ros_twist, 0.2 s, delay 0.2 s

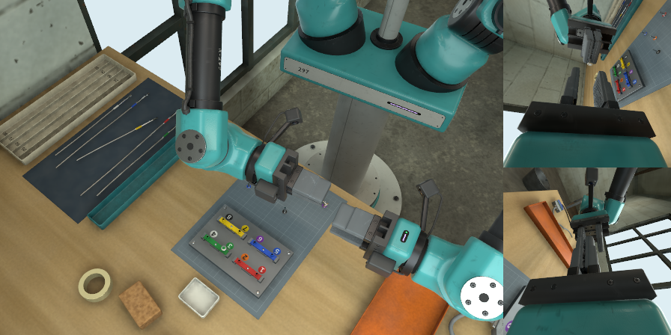R 638 69 1033, 0 100 -1, 17 1 99, 1. L 667 121 1031, 0 -100 0, -16 0 -99, 26. Camera 1000 149 1630, -49 -27 -83, -49 87 0

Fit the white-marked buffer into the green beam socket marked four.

right_twist: {linear: {x: 0.000, y: 0.000, z: 0.000}, angular: {x: 0.00, y: 0.00, z: 0.00}}
right_gripper: {position: 0.000}
left_twist: {linear: {x: -0.010, y: -0.053, z: -0.001}, angular: {x: -0.01, y: 0.02, z: 0.02}}
left_gripper: {position: 0.026}
